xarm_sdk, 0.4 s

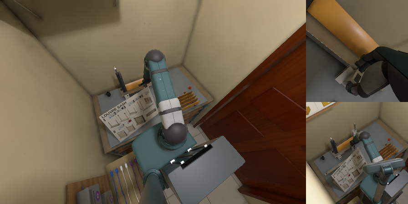R 623 -127 848, -21 -3 -98, 97 -13 -21, 28, tips 16 26 124, 24 70 125, 6 69 125. Base. Camera 0 140 1695, 45 -25 -86, -49 -87 0
arm.set_servo_cartesian([623.3, -127.4, 848.2, -168.0, 3.2, 83.0])
arm.set_gripper_position(250)
arm.move_thumb(15.6, 26.0, 123.9)
arm.move_index(23.6, 69.7, 125.2)
arm.move_middle(6.5, 68.8, 125.2)
base.move(0.0, 0.0, 0.0)

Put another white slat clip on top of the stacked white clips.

arm.set_servo_cartesian([639.7, -141.4, 955.7, -168.3, 4.2, 84.4])
arm.set_gripper_position(118)
arm.move_thumb(16.5, 38.0, 120.9)
arm.move_index(22.9, 63.2, 124.3)
arm.move_middle(6.3, 62.3, 123.2)
